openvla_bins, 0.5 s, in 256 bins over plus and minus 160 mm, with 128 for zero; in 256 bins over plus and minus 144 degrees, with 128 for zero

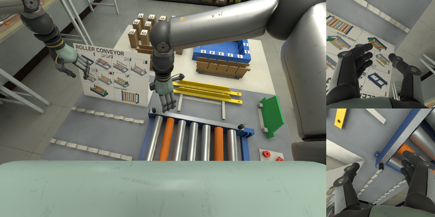R -2 -45 621, -1 52 85, 45 76 -46, 102, tips 0 -62 146, 23 58 147, 0 58 147, -23 58 147. L -400 -165 610, -1 49 87, -98 15 -9, 38, tips 0 29 145, 23 -27 147, 0 -27 147, -23 -27 146. Base. Head 0 60. Camera 678, 0 -50 -87

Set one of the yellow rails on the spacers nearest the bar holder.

169 113 146 128 149 166 141 128 137 129 128 114 128 128 114 128 128 114 128 128 128 128 128 128 128 78 128 128 128 128 128 128 128 128 128 128 128 128 128 128 128 128 128
